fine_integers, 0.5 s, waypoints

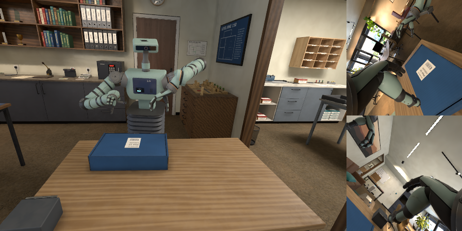R 519 -124 255, 82 12 -56, 54 14 83, 70, tips 13 -2 104, 18 81 105, 3 80 105. L 581 163 283, 18 -4 -98, -18 98 -7, 70, tips 13 2 105, 18 -81 105, 3 -81 106. Base. Camera 1423 233 566, -94 0 -35, -1 100 5
51883,-12388,25460,14624,18043,9076,7034,1252,-249,10429,1825,8068,10537,311,8024,10515,58135,16316,28276,-2845,29471,-850,6979,1278,178,10485,1772,-8058,10501,350,-8063,10550,0,0,0

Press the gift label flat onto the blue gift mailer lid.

51931,-12359,29177,14622,18019,9097,7079,1220,-266,10395,1820,8087,10534,315,8043,10515,58325,16352,32038,-2857,29467,-858,6999,1294,182,10487,1789,-8037,10581,355,-8084,10550,24,-7,0
